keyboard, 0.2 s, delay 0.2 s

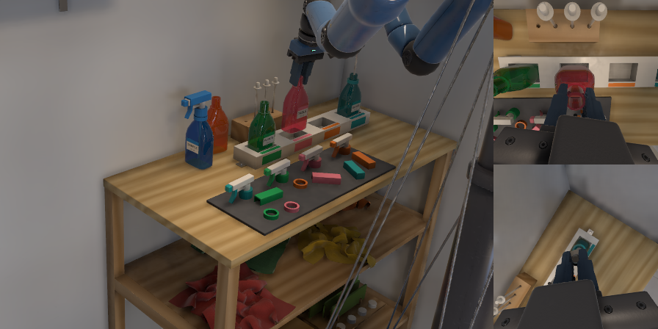R 390 515 1991, 2 90 43, 100 -1 -4, 11. L 195 618 1795, -11 98 16, 82 0 58, 25. Base. Camera 828, 3 45 89, 100 -7 0

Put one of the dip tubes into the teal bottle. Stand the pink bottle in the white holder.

R> f41 x3 L> f19 w1 x5
